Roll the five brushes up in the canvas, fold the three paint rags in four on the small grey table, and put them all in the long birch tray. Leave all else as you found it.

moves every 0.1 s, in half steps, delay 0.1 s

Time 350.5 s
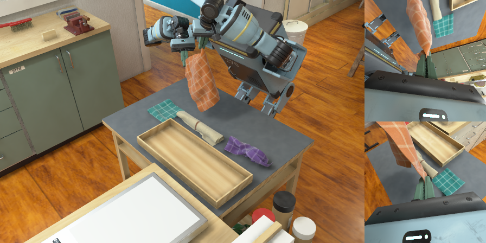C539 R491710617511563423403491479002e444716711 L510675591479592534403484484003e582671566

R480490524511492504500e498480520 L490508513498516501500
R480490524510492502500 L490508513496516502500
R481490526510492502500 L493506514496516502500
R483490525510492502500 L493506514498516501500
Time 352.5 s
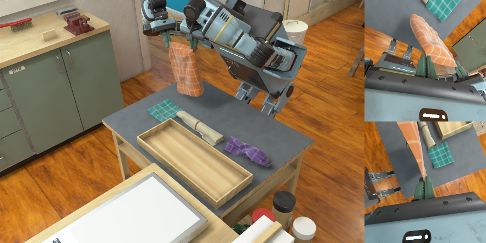C539 R471697645521588457415494447002e444703722 L502684608495594533413480545003e566674573

R486486528511492504500e505470517 L494512522497518503500
R486484528510490502500e507466521 L495512524498518501500
R486484528510490502500e508466518 L493512525498518501500
R484484529511492504500e509466520 L493510525496520502500
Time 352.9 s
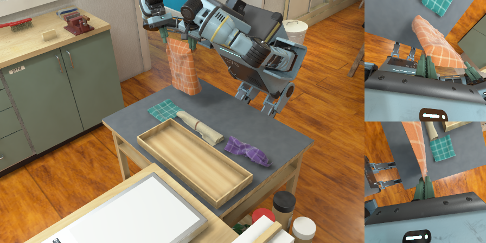C539 R468694650521591464419496442002e445698725 L501686612498595532419479555003e564675574

R486486528512492503500e509468516 L493512525496520502500
R488486527511490504500e508472509 L494512522497516503500
R489486524510492502500e507482510 L494512520499514503500
R489488520507494501500e507482510 L496508517498514501500
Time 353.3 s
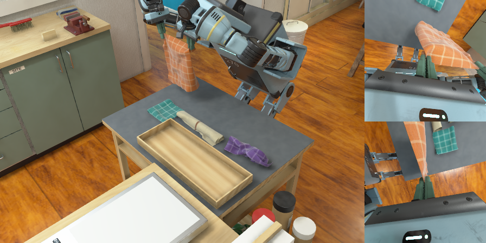C539 R465691656521594474423499436002e447690729 L499689618500595530429479567003e559676577

R491490515505496502500e505486507 L497506512498510501500
R493494509e503492501
Re501498502
hold
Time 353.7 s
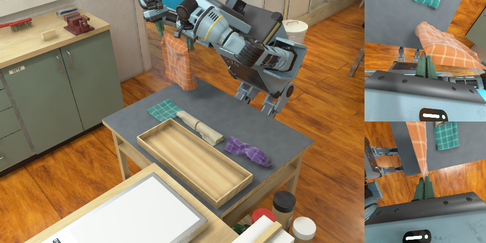C539 R464690658520595476425500434002e448688730 L498690620501596530432479570003e558676578

R501500502500500500500
hold
R498500501
hold
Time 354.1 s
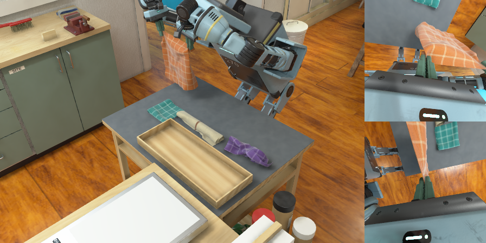C539 R464690658520595476425500434002e448688730 L498690620501596530432479570003e558676578

hold
hold
hold
hold
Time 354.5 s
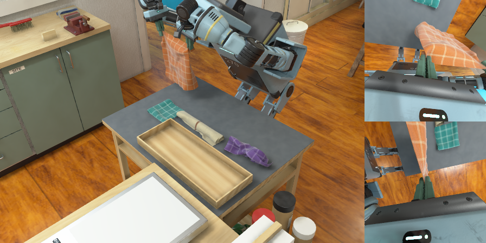C539 R464690658520595476425500434002e448688730 L498690620501596530432479570003e558676578

hold
hold
hold
hold
hold
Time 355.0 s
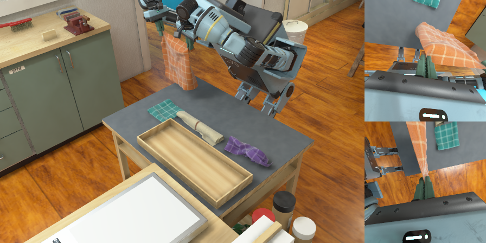C539 R464690658520595476425500434002e448688730 L498690620501596530432479570003e558676578

hold
hold
hold
hold
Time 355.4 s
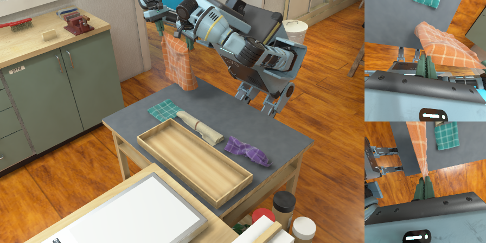C539 R464690658520595476425500434002e448688730 L498690620501596530432479570003e558676578

hold
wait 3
R504502505 L507504501500502496500
R508506509 L511506506502502495500
R512508512 L516510511503500492500
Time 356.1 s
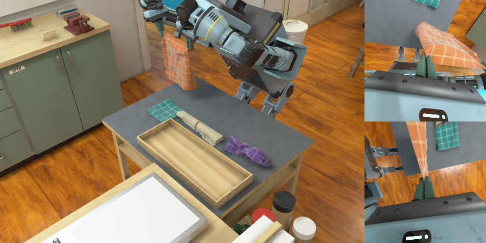C539 R465690659520595477425500434002e448688730 L498690620502595530432479571003e558677578

R515510515503500501500 L518512512503500492500
R519512518 L521514513505500491500
R521512519 L524514516506500489500
R522512521 L525514517506500489500
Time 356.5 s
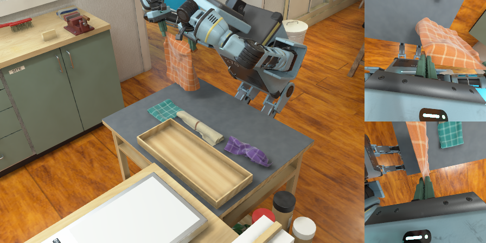C539 R468692662520595478425500434002e447689733 L502693623507594533432480570003e558678576

R523514523 L526516519506500489500
R523516523 L528518518508500488500
R523516523501500502500 L528518518508502488500
R523516523e504502524 L525518517508502488500e503508492
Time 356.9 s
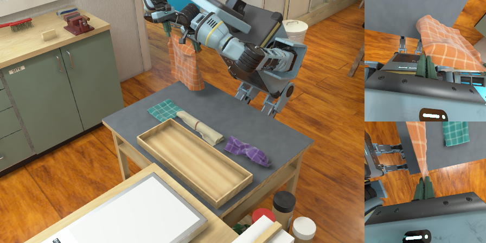C539 R473695666520595477425500434002e447691737 L507696628514591538430482569003e558682574

R520514522 L524518516506500489500e503508492
R519514518502500499500 L524518516506500489500
R518516516 L521518513506500489500
R513516514503500501500 L517516510505500491500
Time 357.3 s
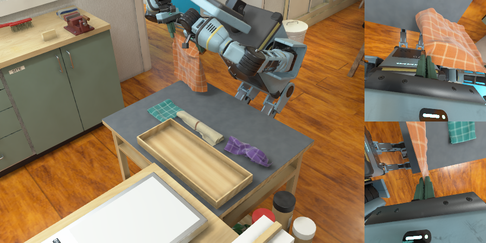C539 R477698671519596478425500434002e448692742 L511700632521588543429483569003e559684572

R509516511 L512516508503500492500
R502516504 L504518500
R495518498501500502500 L497520493499502498500
R488518492 L491518489498502501500
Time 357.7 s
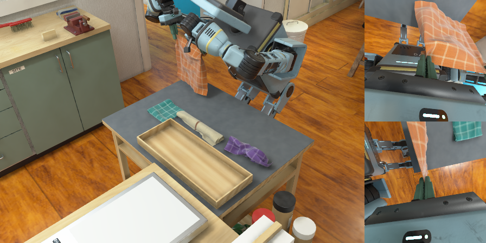C539 R479702673518596479425500434002e448694744 L513704634525585546428485568003e559687571

R486518489503500501500 L489518485
R484518487503502501500 L487518484496500502500
R482518488 L487518484
R481518486502500504500 L485518485498500501500
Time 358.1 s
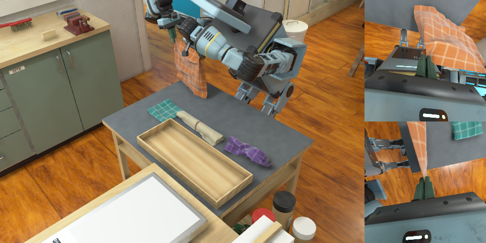C539 R476706670517597481425500434002e447696742 L510708631524586544429484569003e558690571

R480518485 L484518483498500501500
R479516483503500501500 L480518480496500502500
R478516484503500501500 L480516478494500502500
R477516482e498502490 L477516477
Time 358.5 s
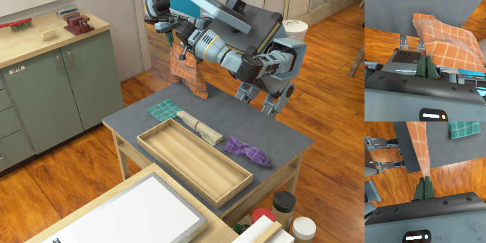C539 R473709667516597482425500434002e446697740 L507711629523587544429484569003e557691571

R473514479501500502500 L477516477494500502500
R473514479502500504500 L476516475494500502500
R473516479 L476514475494502502500
R473516479 L474516476494502502500e497490508
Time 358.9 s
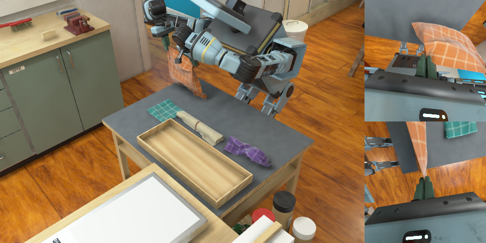C539 R468712663515597483425500434002e446698737 L502714624521589541429485569003e555692572

R473518477501502502500 L474518476494500502500e501484506
R473520477502500504500 L474520474495500504500e498490505
R473522477500500504500 L474522474495500504500
R471526478500500504500 L473524473493500505500
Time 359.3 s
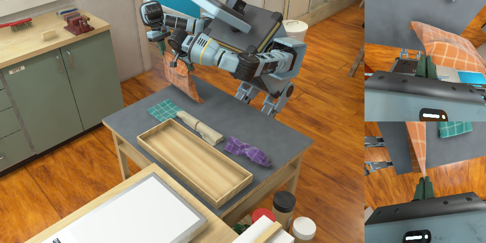C539 R462716658514598484425500434002e445699734 L496718619520590538430485570003e554690573

R470528476500502504500 L473524473493500505500
R472526475500500504500 L474526474493500505500
R472526475498500505500 L474528474493500503500
R473528477498500505500 L474528474493500503500
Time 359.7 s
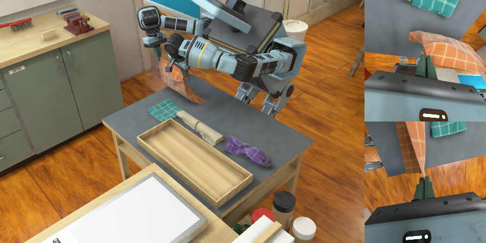C539 R456721653511598484425498434002e444701731 L491723614516592535431486571003e553692574

R471530478498500505500 L472528475493500505500
R470532476499500507500 L471530473492500506500
R469534474499502507500 L470532472492500506500
R468536472497502508500 L469532470490500507500
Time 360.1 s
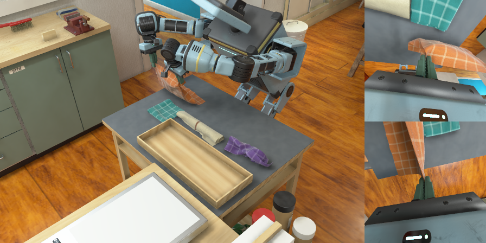C539 R450729647507598483425494434002e444705727 L484730608513595529432487572003e549695577

R468538471497500508500e498510486 L468536471490500507500
R468536472497500508500e499510487 L468536472490500507500
R469532474497500508500e499510487 L471532473492502506500
R476528480498500505500 L477524477492502506500
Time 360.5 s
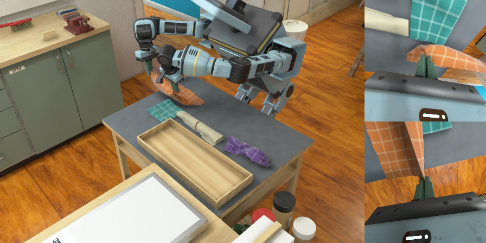C539 R443736641501598481425489434002e443707724 L477737602509597523433489573003e547698579

R482520484498500505500 L482520484493500505500
R490512491 L490512491
hold
R500500500 L501500497
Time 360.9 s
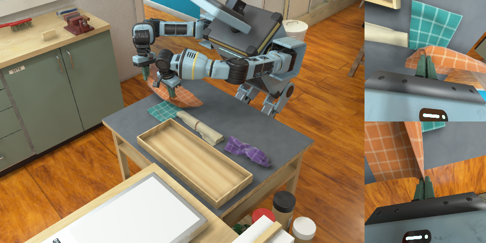C539 R440740638499598480426486435002e443708723 L474741599506598519433490574003e546699580

hold
hold
L500500500
L501500502
R509488511501500497500 L511490510501500497500
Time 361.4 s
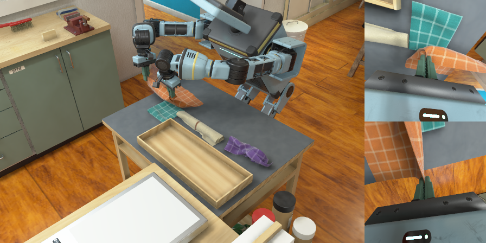C539 R440740638499598480426486435002e443708723 L474741599506598520433490574003e546699579

R523470523502500495500 L525476522505500496500
R537454534500500491500 L539462533508500494500
R547444543502500490500 L548454540511500491500
R552438549503500488500 L553448547513498490500
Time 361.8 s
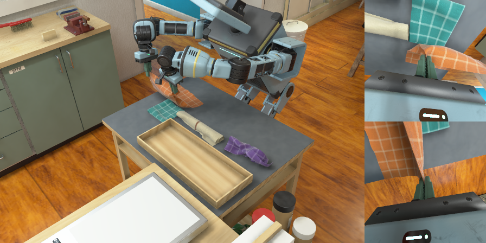C539 R444734642502598481425489434002e443707726 L479736604509597523433489573003e548697577

R555434550503500488500e506470530 L557446550514498487500
R555436550503500488500 L558446547514500487500
R552442549504500489500 L555450546513500490500
R547452543502500490500 L548458540509500492500
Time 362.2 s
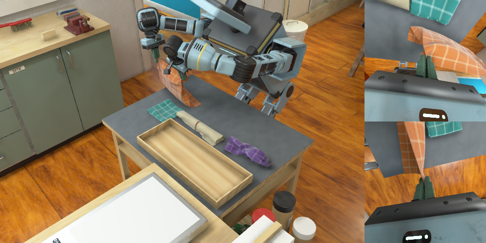C539 R456721653510598483425496434002e444701732 L490725615515593533431486571003e552693574

R542460536499500494500 L544466535507500491500e515482494
R538466536498500496500 L543470534507500491500
R538468536497500497500 L542472532508500492500
R539470535496500495500 L542474532506500493500
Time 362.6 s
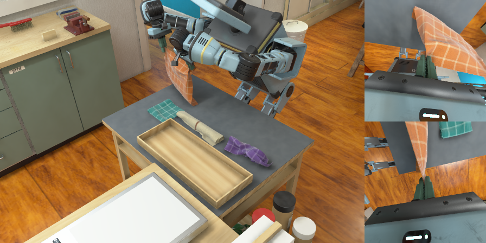C539 R466711662515597482425500434002e446698738 L501716624520589540430485570003e556689572

R537470534 L541474530506500493500
R533472531498500496500 L538476527506500493500
R530476528 L533478525504500494500
R526478524497500499500 L528482520502502495500
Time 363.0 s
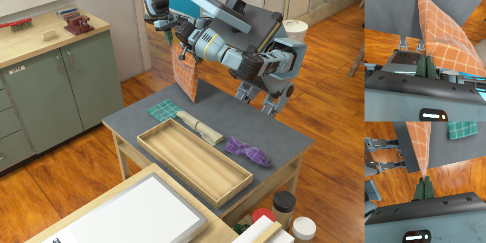C539 R474705669517596480425500434002e447696742 L509710631523587544429484568003e559688571

R520482520497500499500e507490521 L524486516502502495500
R512490512 L515492509
hold
R499498503
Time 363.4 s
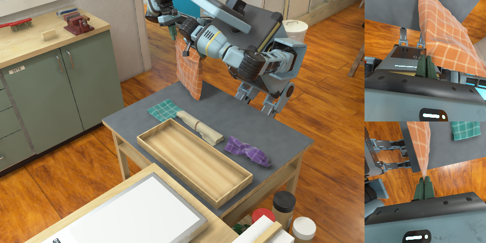C539 R478703673517596479425499434002e448694744 L512708634525585545429485568003e559687571

hold
hold
hold
hold
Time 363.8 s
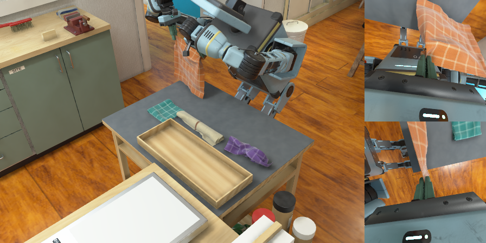C539 R478703673518596479425499434002e448694744 L512708634525585546429485568003e559687571

hold
hold
hold
hold
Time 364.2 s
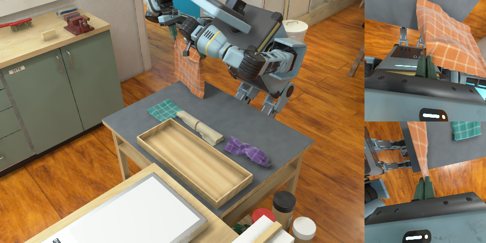C539 R478703673518596479425499434002e448694744 L512708634525585546429485568003e559687571

hold
hold
hold
hold
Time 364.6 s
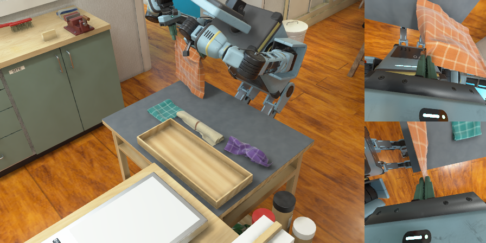C539 R478703673518596479425499434002e448694744 L512708634525585546429485568003e559687571

hold
hold
R496500502
R493504499 L498504494
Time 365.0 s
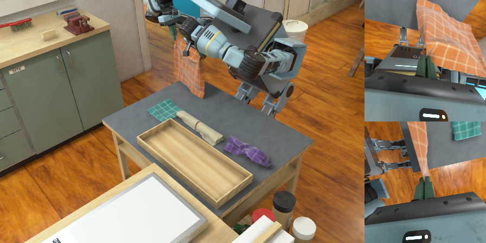C539 R478703673518596479425499434002e448694744 L512708634525585546429485568003e559687571

R491508495502500499500 L494508492
R488510492 L493512488498500501500
R484514489503500501500 L490514487
R484516487 L487516486
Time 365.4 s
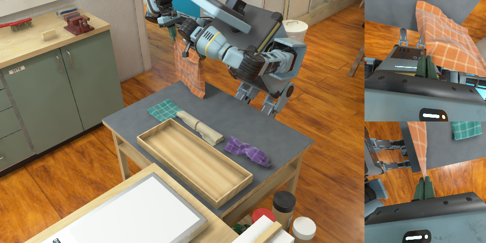C539 R477704672518596480425500434002e448695744 L511709633525586546429484568003e559688571

R484516487502500504500 L487518484496502502500
R481518486 L486516482
R481518486503500501500 L486516482496500502500
R480516485503500501500 L482518484496500502500
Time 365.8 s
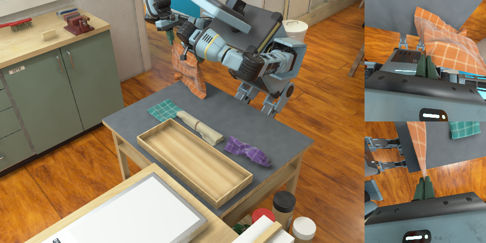C539 R474708669516597481425499434002e447696742 L508712630524586544429484569003e558689570

R478514484 L481518482496502502500
R474514481503500501500 L479518481494502502500
R472516480503500503500 L478518479
R472516480 L477518477494502502500
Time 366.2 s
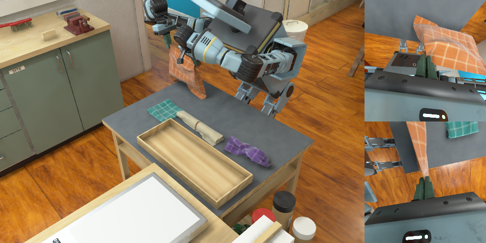C539 R470711665516597482425500434002e446698739 L504715627522588542429485569003e557690571

R473516479 L477518477495502504500
R472516480501502502500 L475518478495500504500
R472516480502500504500e498500486 L475520478494500502500
R473518477502500504500e498500486 L477522477494502502500
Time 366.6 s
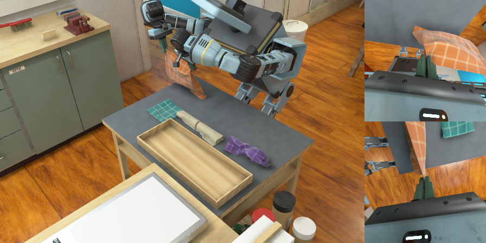C539 R464714660515598483425500434002e445699736 L499719622520589540430485570003e556692572

R471522478 L477524477493502503500
R471526478500500504500 L474526476493500503500
R471526478 L473526477493500505500
R471526478500500504500 L474528474493502505500
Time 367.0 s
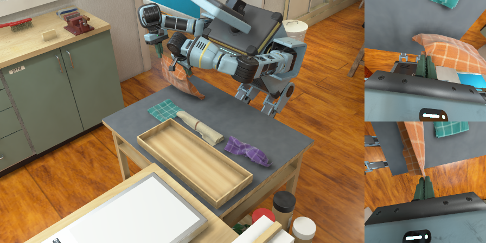C539 R459719655512598484425499434002e445700733 L494723618518591536430486570003e554693573

R471528478500500504500 L474528476493502505500
R471530478498502505500 L473528477493500505500
R471530478499502507500 L473528477493500505500
R470532476499500507500 L474530474492502506500
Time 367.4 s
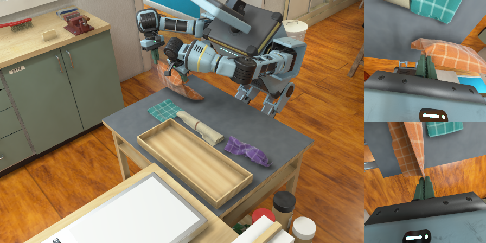C539 R453724650509598483425496434002e444703730 L489728613515593532431486571003e552695574

R467534475499500507500 L474532474492502506500
R466536473499500507500e499508487 L472534475490500507500
R466536473497500508500 L469536474490500507500
R466536473497500508500 L472534475490502507500
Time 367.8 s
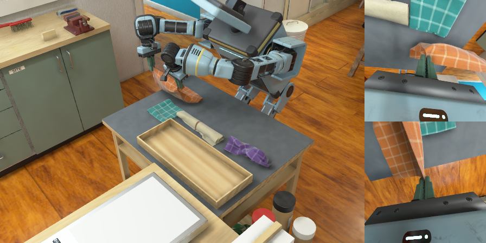C539 R446732644504598483425491434002e443706726 L482736607510596526432488572003e549698576

R467534475499500507500 L474532476490502507500
R473530479498500505500 L478528479492500506500
R480524485498500505500 L482520484493500503500
R488512492 L490512491
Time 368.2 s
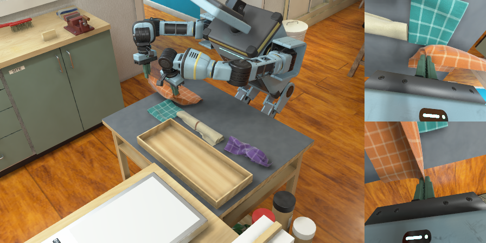C539 R440739639500598481426487434002e443709724 L477742603506598521433489573003e548700577

R494504496
hold
hold
hold
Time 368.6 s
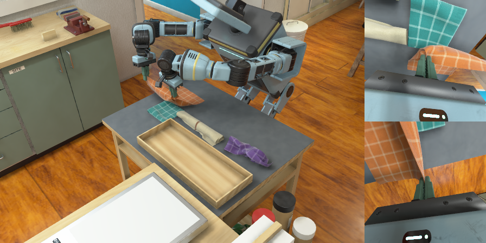C539 R439740638499598480426486434002e443709723 L476743602506598519433490574003e547700577

hold
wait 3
R509498507502502504500 L507496501497500499500
R519496514505502507500 L513490505495502498500
R528494520507502510500 L519486509492502497500
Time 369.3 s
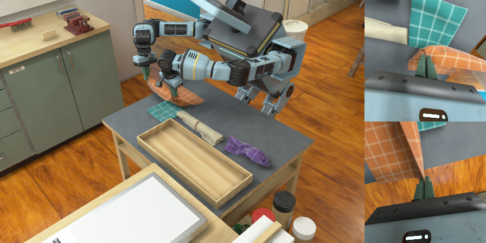C539 R441740640496598482426485435002e443708724 L477742603507598517433492574003e548699577

R533496525507502512500 L521484513489502496500
R534496527509502511500 L523486514489502496500
R534498527508502509500e500486511 L525488517489502496500
R535502526503500507500e501490517 L528496520493500499500
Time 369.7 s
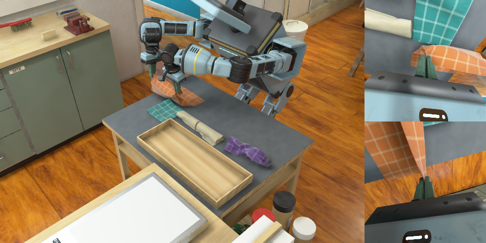C539 R448739645488598487426483435002e443707725 L482739605510599511434498575003e549696577

R534504529500500504500e502498525 L533504525494500502500e520484485
R534508529499500503500e501504528 L537508530495500504500e521488482
R534510529496500502500e501504528 L538510532497500503500
R534512529497500503500 L537514530497500503500
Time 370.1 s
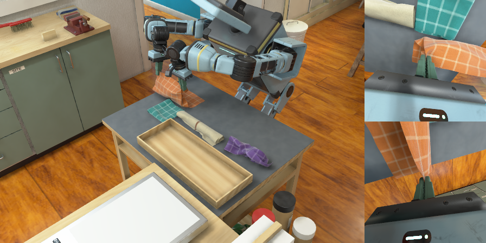C539 R455740651485598486426479435002e444706730 L489740611508600506434500575003e552693574

R532514528 L536514528497500503500
R528518525497500503500 L531518526496500506500
R525522522495500504500 L527524523496500506500
R521526519495500504500 L524530520495500504500
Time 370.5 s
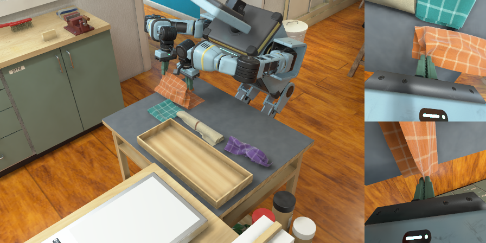C539 R461744657482597484427476436002e444707735 L496744618503600504434500575003e556693571

R521530517497500503500 L522530516495500504500
R518530516497500503500 L520532515497500503500
R517528514498500505500 L519532514497500503500
R514530511498500505500 L516534511
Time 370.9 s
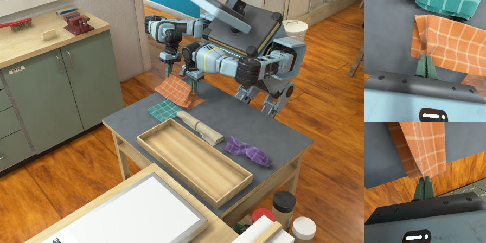C539 R466750660479596481428471437002e444710739 L500750621500600501434500575003e557694570

R508532509497500503500 L510534509
R505532507 L508534508
R507530506499500503500 L507532506
R507526506499500503500 L506528504
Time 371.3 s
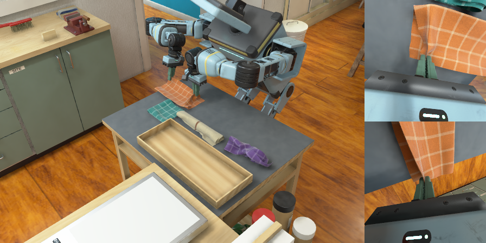C539 R468757662476595479429468437002e444714741 L503759624500600500434500575003e556698569

R504520505 L506520504
R501512502498500501500 L503512503
hold
hold
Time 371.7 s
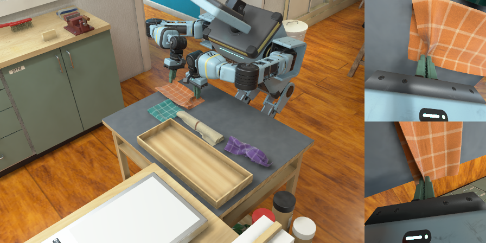C539 R468760663476595478429467438002e444716742 L503761624500600500434500575003e556700569

hold
R501498502500500500506 L499502498500500500490
R501498502500500500511 L499504498500500500510
R503498501 L501504497500500500505
R503496501500500500507 L501504497500500500506
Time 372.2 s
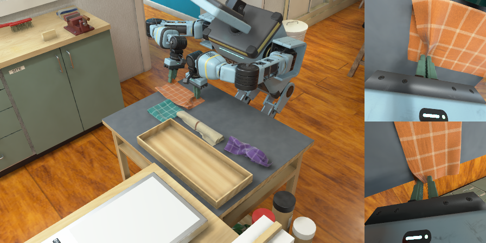C539 R468760663476595478429467438013e444716742 L503762624500600500434500575004e556700569

R503496501 L501502497
R503496503 L503500497500500500506
R503496503500500496500 L503500497
R504496505500498491503e504490514 L505500496500500500505
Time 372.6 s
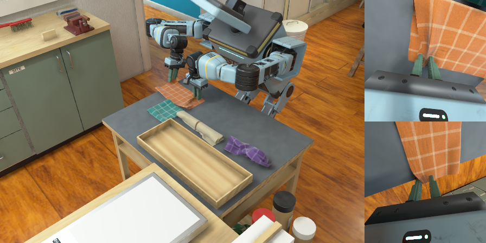C539 R469759663476594478429467438020e444715742 L504762623500600500434500575015e556700568

R505496507501498487500 L504502494
R505496507500498485500 L504502494500500500506
R507496506500496485500 L505500496
R505494507500498485500 L505500496499500498505
